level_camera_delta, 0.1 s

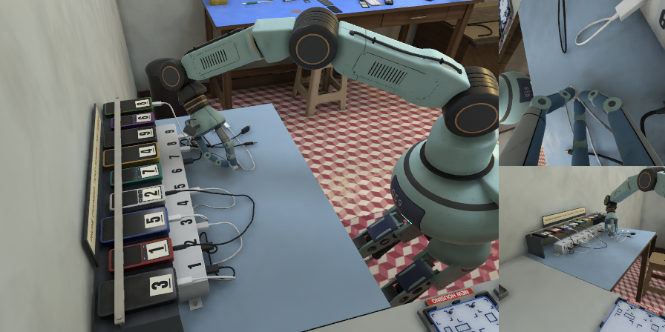R -58 638 742, 47 75 -46, -54 66 52, 7, tips 0 -21 150, 7 0 147, -6 -1 146. Base. Camera 672, 0 66 75, 100 0 0

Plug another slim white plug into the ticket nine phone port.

R500500500500500500496t500509498i485495491m513497493 B500500500
